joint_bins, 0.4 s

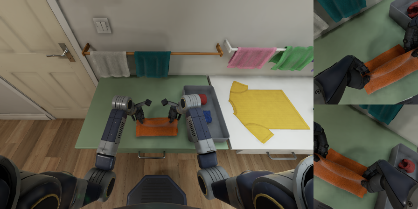R joints -10 15 -2 88 7 -84 17, 457 -83 893, -35 21 -91, 94 2 -35, 1, tips 16 39 124, 22 55 126, 4 55 125, -12 59 120, -28 51 109. L joints -10 14 -2 89 6 -84 19, 453 86 892, -34 -22 -91, -93 -2 35, 0, tips 15 -39 123, 22 -54 125, 4 -55 124, -12 -58 120, -27 -52 108. Torso joints 708. Base. Head 0 55. Camera 105 0 1559, 57 0 -82, 0 -100 0

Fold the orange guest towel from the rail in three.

129 144 128 99 130 129 125 0 128 128 128 128 128 128 128 128 128 128 128 128 128 128 128 130 142 130 102 131 131 125 0 128 128 128 128 128 128 128 128 128 128 128 128 128 128 128 128 128 128 128 128 128
